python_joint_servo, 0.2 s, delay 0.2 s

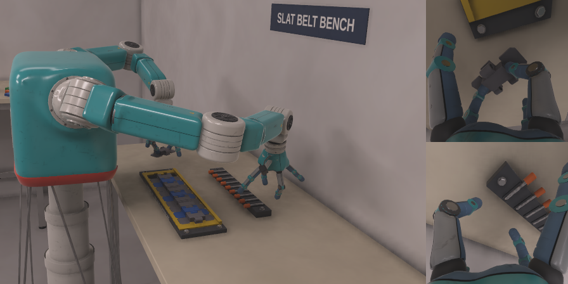R joints 67 50 -64 82 85 -77 -47, 546 -236 70, 7 17 -98, -1 99 17, 62, tips 0 -37 123, 96 0 109, 0 38 123, -97 0 108. L joints 79 61 -87 128 -99 74 -65, 345 207 66, 1 0 -100, -86 -52 -1, 37, tips 0 24 122, 76 0 122, 0 -26 123, -77 0 122. Torso joints 470. Base. Camera -67 -1377 586, 34 90 -29, 94 -35 3
right.servo_j([1.175, 0.880, -1.117, 1.430, 1.491, -1.349, -0.828])
right.gripper.move(0.062)
right.move_thumb(0.000, -0.037, 0.123)
right.move_index(0.096, 0.000, 0.109)
right.move_middle(0.000, 0.038, 0.123)
right.move_ring(-0.097, 0.000, 0.108)
left.servo_j([1.373, 1.065, -1.512, 2.236, -1.728, 1.299, -1.129])
left.gripper.move(0.037)
left.move_thumb(0.000, 0.024, 0.122)
left.move_index(0.076, 0.000, 0.122)
left.move_middle(0.000, -0.026, 0.123)
left.move_ring(-0.077, 0.000, 0.122)
torso.move(0.470)
base.move(0.000, 0.000, 0.000)

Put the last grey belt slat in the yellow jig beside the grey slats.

right.move_thumb(0.000, -0.038, 0.123)
right.move_index(0.095, 0.000, 0.109)
right.move_ring(-0.097, 0.000, 0.109)
left.servo_j([1.452, 0.788, -1.541, 2.221, -1.746, 1.323, -1.286])
left.gripper.move(0.023)
left.move_thumb(0.000, -0.002, 0.108)
left.move_middle(0.000, 0.011, 0.098)
left.move_ring(-0.076, 0.000, 0.122)
